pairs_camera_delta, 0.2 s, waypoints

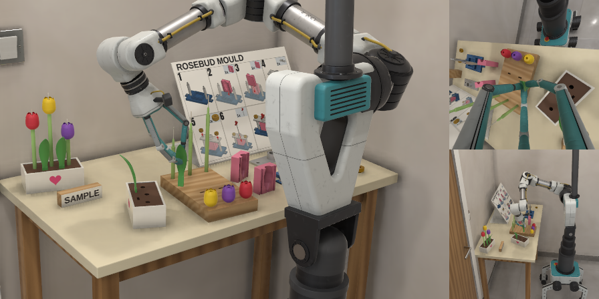R -106 20 1768, 43 78 45, -85 52 -7, 0, tips 0 -3 198, 8 4 199, -4 2 199. Camera 785, 4 -93 -36

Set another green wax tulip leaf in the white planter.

position x=-27 y=+0 z=-18 rotation rx=+0.4 ry=+19.0 rz=+7.0 grip=+26 thumb thumb_x=+0 thumb_y=+17 thumb_z=-7 index index_x=-25 index_y=-13 index_z=-12 middle middle_x=+26 middle_y=-15 middle_z=-14
